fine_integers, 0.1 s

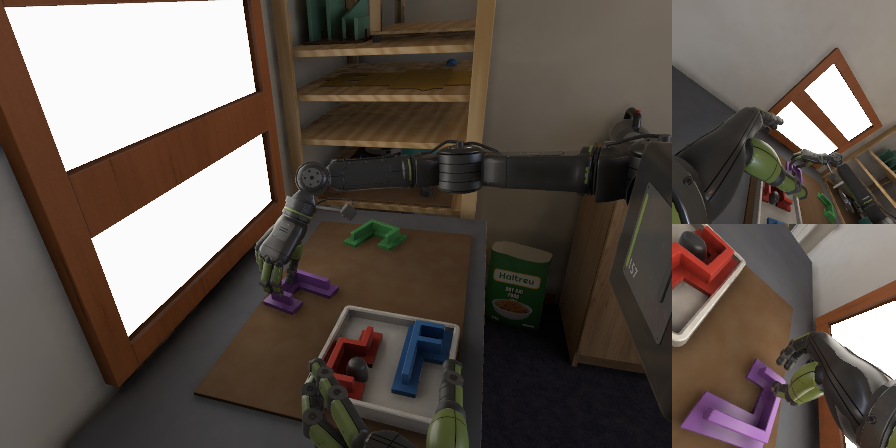R 676 -99 66, 19 -4 -98, 24 97 0, 26, tips 15 26 125, 24 67 125, 6 67 125, -10 40 66, -22 39 59. L 379 283 283, 36 -93 -4, -93 -36 -8, 96, tips 15 12 123, 21 -106 124, 4 -106 125, -13 -107 122, -28 -104 102. Base. Camera 321 544 570, 30 -84 -46, -95 -31 -6
67589,-9856,6560,3570,29294,-320,2557,1503,2640,12453,2359,6672,12482,582,6720,12503,-999,4016,6578,-2157,3932,5938,37919,28265,28319,14876,-11046,15033,9600,1502,1197,12309,2112,-10565,12424,395,-10619,12530,-1256,-10690,12154,-2815,-10437,10222,0,0,0

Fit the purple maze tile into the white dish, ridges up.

67776,-9895,5747,3577,29287,-334,2534,1516,2619,12456,2357,6678,12480,579,6648,12485,-1003,4019,6539,-2141,3951,5944,37920,28256,28323,14875,-11056,15037,9600,1500,1195,12310,2112,-10562,12425,395,-10616,12531,-1257,-10692,12153,-2815,-10435,10223,0,-1,1
